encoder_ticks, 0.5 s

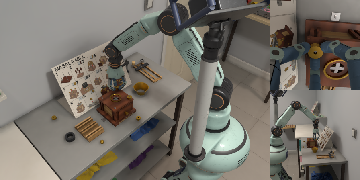R joints -19 29 100 -3 45 -133, 474 166 121, 0 -1 -100, -90 43 0, 20, tips 0 -18 146, 16 10 146, -15 9 146. Torso joints 305. Base. Camera -310 814 1049, 51 -52 -68, -70 -71 2
1829,2381,3188,2012,2562,532,20,0,-18,146,16,10,146,-15,9,146,305,0,0,2048

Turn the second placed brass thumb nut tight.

1832,2382,3188,2014,2559,1275,4,0,-8,141,3,2,139,-2,2,139,305,0,0,2048
